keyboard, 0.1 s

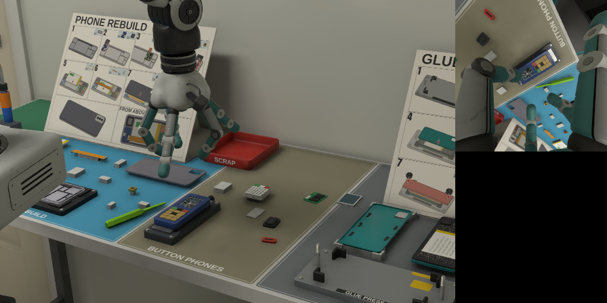R -97 501 1199, 0 100 0, -85 0 52, 56, tips 0 -36 139, 111 -36 131, 21 29 139, -21 29 139, -111 -36 131. Base. Camera 644, -2 39 92, 100 4 0

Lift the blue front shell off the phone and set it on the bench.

> f12 z4
